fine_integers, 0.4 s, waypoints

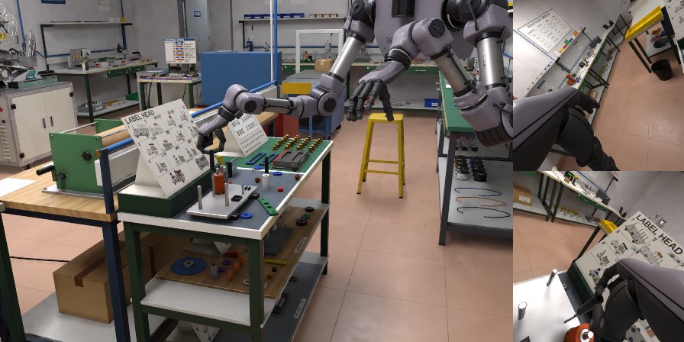R 605 -370 988, 2 0 -100, 94 -35 1, 4, tips 15 32 108, 22 57 110, 5 45 62, -12 43 56, -28 40 51. L 438 231 1196, 13 16 -98, -99 11 -12, 96, tips 15 12 123, 26 -105 124, 5 -106 125, -16 -106 122, -40 -102 103. Base. Camera 1271 1083 1424, -48 -82 -30, -86 51 -2
60485,-37020,98798,25713,17891,203,433,1514,3164,10791,2175,5685,10954,500,4509,6232,-1180,4317,5601,-2761,3951,5073,43823,23075,119568,-19696,21717,446,9600,1503,1198,12309,2592,-10543,12444,500,-10619,12530,-1612,-10635,12168,-3972,-10202,10318,0,0,0

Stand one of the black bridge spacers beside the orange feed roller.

60439,-37072,94867,25715,17885,196,0,1650,3754,10575,2181,5186,10661,500,4514,6228,-1166,4284,5594,-2740,3958,5066,43813,23053,119559,-19699,21721,443,9600,1500,1196,12309,2592,-10542,12444,500,-10618,12530,-1612,-10635,12168,-3972,-10202,10318,3,24,2
